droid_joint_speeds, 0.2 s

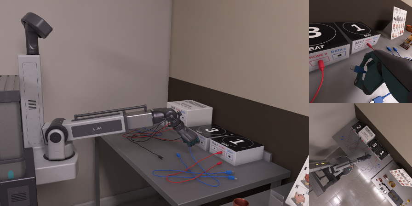R joints 15 98 117 -5 -60 47, 754 -167 50, 27 31 -91, 62 -78 -8, 0, tips 18 35 104, 22 60 103, 7 32 70, -8 29 64, -17 31 56. Torso joints 452. Base. Camera -96 -1541 683, 40 89 -24, 92 -40 3

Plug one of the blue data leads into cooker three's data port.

[-0.23, 0.01, 0.028, -0.62, -0.18, 1.03, 1.00, 0.003, 0.015, -0.009, 0.005, -0.016, -0.010, 0.000, 0.000, 0.000, 0.000, 0.000, 0.000, 0.000, 0.000, 0.000, 0.000, 0.000, 0.000, 0.00]
